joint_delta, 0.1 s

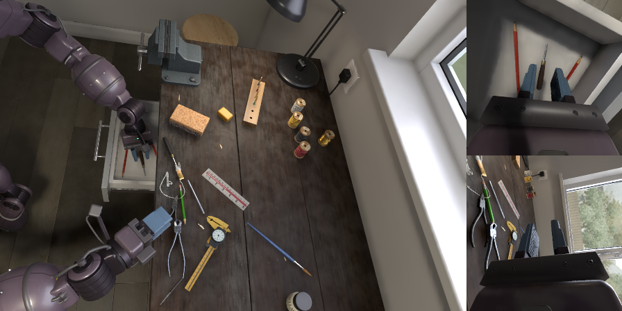R joints 54 14 -16 86 -102 33 -142, 775 31 905, 54 84 0, 0 0 100, 26. L joints 34 49 -31 76 67 -44 127, 628 361 553, 30 -31 -90, -87 -48 -13, 28. Torso joints 144. Camera 797 -232 1639, 11 54 -83, 95 18 25

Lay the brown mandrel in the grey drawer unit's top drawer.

R499499500498502500498500 L469539509595454495575500
